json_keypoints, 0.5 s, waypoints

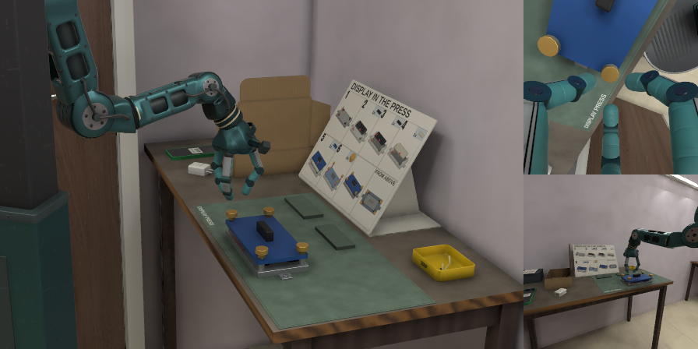R 377 -265 114, -2 1 -100, -52 85 2, 36, tips 0 -27 152, 23 13 152, -23 13 153. Base. Camera -1162 -755 731, 91 25 -34, 27 -96 2
{"arm": {"points": [379.1, -267.0, 233.7, 391.4, -289.3, 113.1, 362.1, -241.2, 114.4], "thumb": [0.0, -26.8, 152.1], "index": [22.9, 13.2, 152.2], "middle": [-22.7, 13.1, 152.6]}, "base": [0.0, 0.0, 0.000]}

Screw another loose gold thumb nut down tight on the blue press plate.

{"arm": {"points": [379.7, -265.7, 223.0, 394.5, -284.9, 102.1, 359.6, -240.7, 103.9], "thumb": [0.0, -26.2, 152.7], "index": [22.6, 13.5, 152.3], "middle": [-22.2, 12.5, 152.0]}, "base": [-0.5, 0.0, 0.000]}
